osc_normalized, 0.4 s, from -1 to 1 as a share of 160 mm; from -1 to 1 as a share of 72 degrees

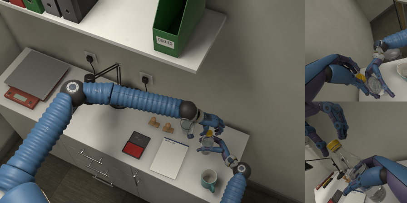R 739 -246 162, -22 97 -12, 97 22 0, 40, tips 14 10 146, 23 66 141, 6 64 141, -11 72 138. L 754 -270 285, 4 -4 -100, -51 86 -5, 54, tips 15 -7 144, 23 -76 142, 6 -76 142, -10 -77 138. Camera 15 -432 1741, 46 28 -84, 45 -89 -5

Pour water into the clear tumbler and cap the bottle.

[0.030, 0.021, 0.000, -0.001, 0.000, -0.157, 0.56, 0.000, 0.000, 0.000, 0.000, 0.000, 0.000, 0.000, 0.000, 0.000, 0.000, 0.000, 0.000, -0.022, 0.011, -0.044, -0.144, -0.105, 0.121, 0.07, 0.000, 0.000, 0.000, 0.000, 0.000, 0.000, 0.000, 0.000, 0.000, 0.000, 0.000, 0.000]
